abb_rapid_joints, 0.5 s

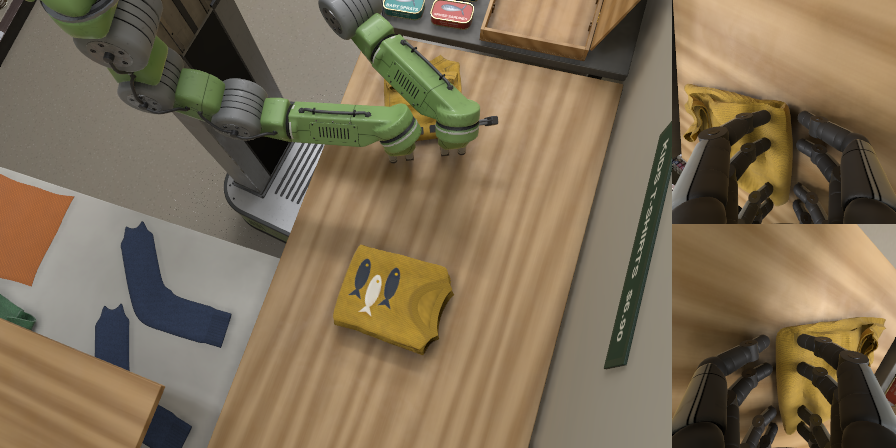R joints -18 -10 52 50 61 -118 -61, 429 11 825, -19 32 -93, -47 80 37, 30, tips 19 -23 147, 18 23 147, -18 23 146, -18 -22 146. L joints -23 32 12 42 120 129 -84, 528 70 825, -18 32 -93, 47 -80 -37, 30, tips 18 23 147, 18 -23 146, -18 -23 147, -18 23 147. Torso joints 770. Base. Camera 753 -487 2052, -28 19 -94, 87 46 -17
T_ROB_R: MoveAbsJ [-18.0,-10.3,51.8,49.7,60.8,-117.6,-61.3], vmax, fine, tool0;
T_ROB_R: g_MoveTo 29.7;
T_ROB_R: Set_thumb [18.5,-22.9,146.8];
T_ROB_R: Set_index [18.4,22.8,146.6];
T_ROB_R: Set_middle [-18.4,22.8,146.2];
T_ROB_R: Set_ring [-18.4,-22.2,146.4];
T_ROB_L: MoveAbsJ [-22.9,32.3,11.7,41.7,120.1,129.2,-84.5], vmax, fine, tool0;
T_ROB_L: g_MoveTo 29.6;
T_ROB_L: Set_thumb [18.5,22.7,146.7];
T_ROB_L: Set_index [18.4,-22.8,146.3];
T_ROB_L: Set_middle [-18.4,-23.1,147.0];
T_ROB_L: Set_ring [-18.4,23.3,146.8];
Set_torso [770.1];
Set_base [0.0,0.0,0.0];

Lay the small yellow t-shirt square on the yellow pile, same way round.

T_ROB_R: MoveAbsJ [-19.2,-10.7,52.0,50.1,60.1,-117.1,-60.4], vmax, fine, tool0;
T_ROB_R: g_MoveTo 33.1;
T_ROB_R: Set_thumb [18.5,-25.1,146.8];
T_ROB_R: Set_index [18.4,24.8,146.7];
T_ROB_R: Set_middle [-18.4,24.9,146.2];
T_ROB_R: Set_ring [-18.4,-24.3,146.4];
T_ROB_L: MoveAbsJ [-22.4,30.0,13.4,43.5,119.5,130.3,-86.0], vmax, fine, tool0;
T_ROB_L: g_MoveTo 33.1;
T_ROB_L: Set_thumb [18.5,24.9,146.7];
T_ROB_L: Set_index [18.4,-25.1,146.5];
T_ROB_L: Set_middle [-18.4,-24.3,147.0];
T_ROB_L: Set_ring [-18.4,24.3,146.8];
